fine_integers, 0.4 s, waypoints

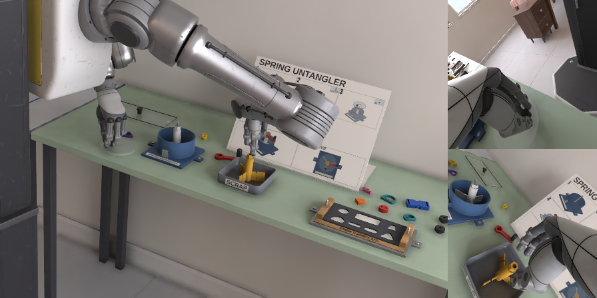R 578 -221 111, 2 1 -100, 75 66 3, 42, tips 14 22 134, 26 80 135, 7 80 135, -11 43 71. L 414 169 25, 0 0 -100, 30 95 0, 10, tips 16 -34 134, 26 -61 135, 7 -59 135, -11 -44 71. Base. Camera -844 -1128 930, 73 51 -45, 61 -78 11
57750,-22088,11080,12798,28538,354,4198,1383,2159,13386,2589,7972,13517,655,7983,13520,-1071,4343,7088,41401,16856,2494,4728,31043,73,964,1588,-3436,13418,2599,-6110,13526,691,-5931,13546,-1086,-4382,7076,0,0,0

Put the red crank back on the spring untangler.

58803,-19232,11361,12554,28665,369,4242,1401,2168,13388,2586,7979,13515,650,7974,13513,-1075,4350,7060,41499,16606,5655,3378,31222,-47,0,1736,-5317,12793,2399,-5310,13226,589,-5053,13181,-1084,-4387,6545,-14,-11,1
